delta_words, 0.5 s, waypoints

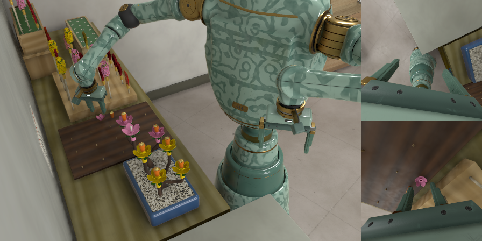R -397 884 1188, 5 98 17, -97 1 22, 42. L 245 687 719, 0 100 0, -97 0 24, 110. Base. Camera 949, -4 63 78, 100 6 0

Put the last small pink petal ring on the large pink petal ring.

R down 31 tipaway 0 L right 0 B500500500
